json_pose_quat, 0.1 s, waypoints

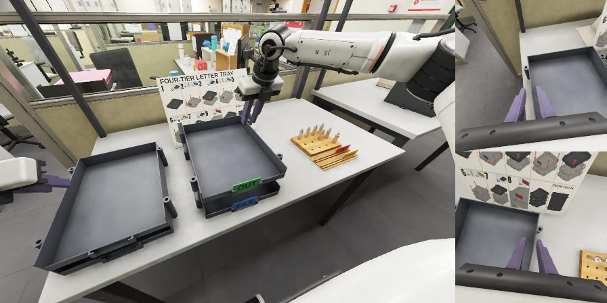R 603 -290 164, 31 1 -95, 3 -100 0, 28. L 542 300 124, 58 2 -81, 3 -100 0, 28. Base. Head -21 41. Camera 149 -30 457, 70 -27 -66, -36 -93 0
{"right": {"position": [0.603, -0.290, 0.164], "rotation": [0.004, -0.987, -0.016, -0.158], "gripper": 0.028}, "left": {"position": [0.542, 0.300, 0.124], "rotation": [0.004, -0.952, -0.012, -0.307], "gripper": 0.028}, "base": [0.000, 0.000, 0.000], "head": [-0.368, 0.716]}

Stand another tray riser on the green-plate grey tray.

{"right": {"position": [0.600, -0.326, 0.160], "rotation": [0.002, -0.988, -0.015, -0.156]}, "left": {"position": [0.543, 0.299, 0.125], "rotation": [0.005, -0.952, -0.012, -0.307]}, "head": [-0.370, 0.717]}
